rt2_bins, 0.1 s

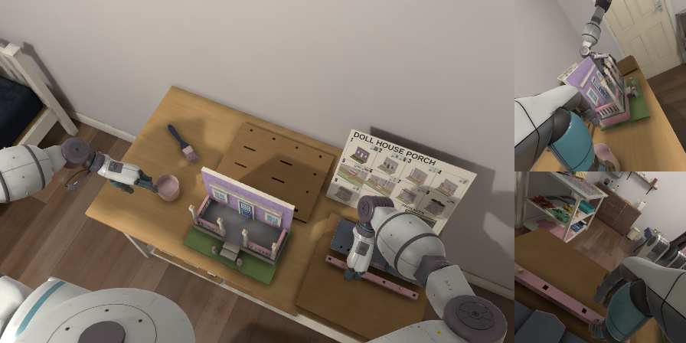R 498 -405 78, 0 0 -100, -100 9 0, 28, tips 21 34 153, 33 82 155, 9 82 154. L 489 348 174, 6 -25 -97, -22 94 -26, 46, tips 21 -12 153, 21 -103 154, 9 -54 93. Base. Camera 79 -208 1441, 42 15 -89, 32 -95 0

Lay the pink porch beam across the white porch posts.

0 128 128 122 128 128 128 195 128 128 128 128 128 128 128 128 128 128 128 128 128 128 128 156 128 128 128 128 128 128 128 128 128 128 128 128
